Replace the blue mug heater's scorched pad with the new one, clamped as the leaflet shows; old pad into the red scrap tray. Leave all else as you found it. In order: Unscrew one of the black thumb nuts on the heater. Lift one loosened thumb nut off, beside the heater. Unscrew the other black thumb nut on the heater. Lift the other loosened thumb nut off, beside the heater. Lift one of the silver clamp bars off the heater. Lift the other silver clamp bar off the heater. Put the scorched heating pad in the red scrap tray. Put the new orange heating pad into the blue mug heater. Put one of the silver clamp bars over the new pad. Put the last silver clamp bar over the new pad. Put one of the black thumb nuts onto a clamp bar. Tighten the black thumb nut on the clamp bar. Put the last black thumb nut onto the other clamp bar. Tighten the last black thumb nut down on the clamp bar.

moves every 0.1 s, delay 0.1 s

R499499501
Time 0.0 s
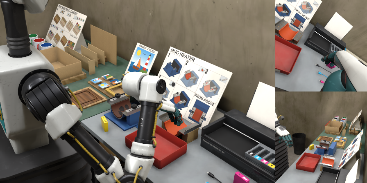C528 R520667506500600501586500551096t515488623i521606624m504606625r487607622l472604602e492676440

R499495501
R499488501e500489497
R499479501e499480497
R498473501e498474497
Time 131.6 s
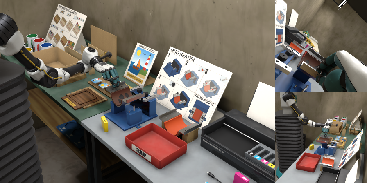C528 R473693635536581454552442437000t515544623i524556625m506555626r490543556l478542551e394669610

R519478457502493502500t508544467m498472479l501500500
R524488452502493502500
R525495450501493502500
R525496450501493502500
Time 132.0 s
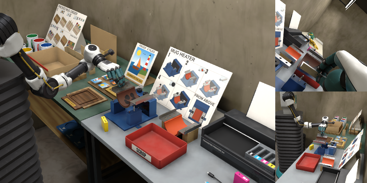C528 R481686617536585461560447440000t515544622i524556625m506555625r490543556l478542551e397675594

R522498450502492502500
R521499450502492502500
R519501448502493502500
R518503448502493502500
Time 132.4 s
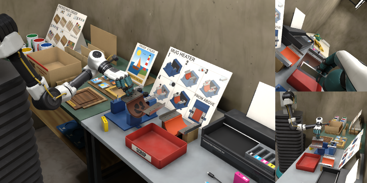C528 R491687597537587468568451446000t515544622i524556625m506555625r490543556l478542551e405677570

R517504447502493503500
R517505449502493503500
R515511452502493502500
R513520458502493502500
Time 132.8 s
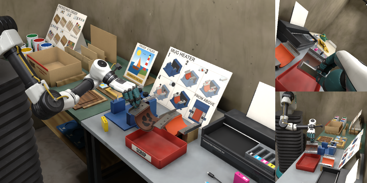C528 R499690576536590475576456451000t515544622i524556625m506555625r490543556l478542551e414665538

R508533472
R504541487
R499539498
R499528502t508543468i493471483
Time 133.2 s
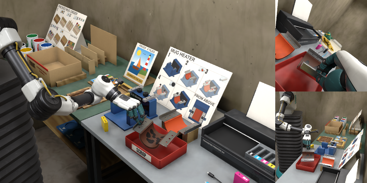C528 R502705565535591478579459454000t515544622i524556625m506555625r490543556l478542551e415656525

R499518502
R499513501
R499506501
R499501501
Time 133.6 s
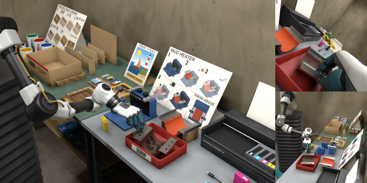C528 R502713566535591478579459454000t515544623i524556625m506555625r490543556l478542551e410663530

hold
R499498501
hold
R499498501500500500500t504525488i496485493m499484491
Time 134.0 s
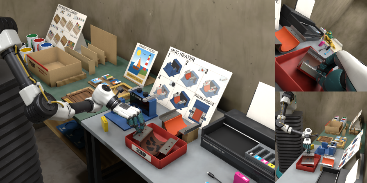C528 R502713566535591478579459454000t515544623i524555625m506555625r490543556l478542551e410664531

Rt500499500i500499500m500499500
Rt500498500i501502500m500502500
Rt500497500i502503500m500504500
Rt500493500i500506499m500507499r500499502l500499501
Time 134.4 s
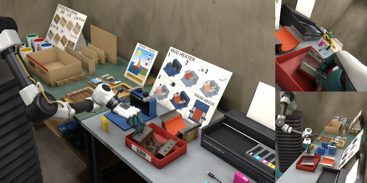C528 R502713566535591478579459454002t515541623i524558625m506557626r490543556l478542551e410663530

Rt500491501i499506500m500506499r500498506l501498505
Rt500492501m500504499r500498506l500499503
Rt500496501i500500501m500501500r500497504l501498506
Rm500499500r500500504
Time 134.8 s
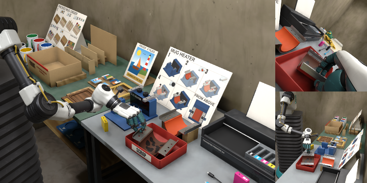C528 R502713566535591478579459454017t515532624i523564625m506563625r490540561l478541554e410664530

hold
Rr500501503l500500502
Rr500500502
Rl500500501
hold
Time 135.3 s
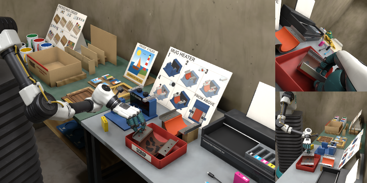C528 R502713566535591478579459454016t515531624i524563626m506562625r490540566l479539559e410664530

hold
R500499501
R500499502
R500499502
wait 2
R499485501500501500500t500501500i500499500m500499500
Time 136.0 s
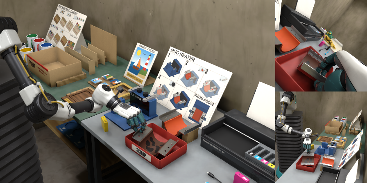C528 R502713566535591478579459454016t515531624i524563626m506562625r490540566l479539559e410664531

R500472502500504500500
R503467507501510500500
R506471512501516501500
R511481522501520501500
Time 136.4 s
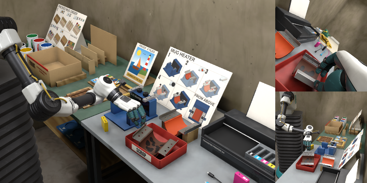C528 R503704567533591476574459447014t515532624i524562626m506561625r490540566l479539559e414661531

R515490530501521501500
R517496536501521501500
R517497538501520501500
R515498535501518500500
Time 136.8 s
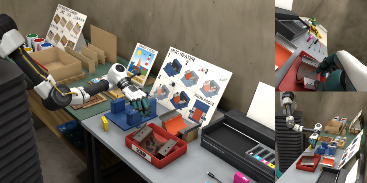C528 R509700579523592470556462427014t515532624i524562626m506561625r490540566l479539559e419668558

R513497530501516500500
R507497518500509500500
R502497506500503500500
hold
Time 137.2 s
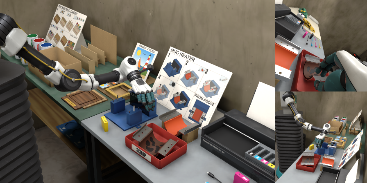C528 R513700589517593466542463418014t515532624i524562626m506561625r490540566l479539559e425662584

hold
hold
hold
hold
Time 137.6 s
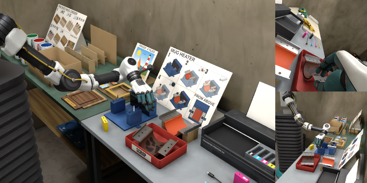C528 R513700589517593467542463417014t515532624i524562626m506561625r490540566l479539559e425662584

R498498500
hold
R498498499
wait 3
B500498502
